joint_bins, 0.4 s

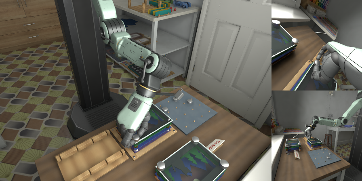R joints 5 35 60 -35 -84 72, 736 -165 788, 0 0 -100, 23 -97 0, 13, tips 21 34 128, 25 79 131, 8 54 84, -13 50 75. Torso joints 614. Base. Camera 1058 -388 1304, -65 45 -61, 57 83 1

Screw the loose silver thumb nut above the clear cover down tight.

128 128 128 128 128 128 7 121 134 128 135 121 127 128 128 128 128 128 128 128 128 128 128
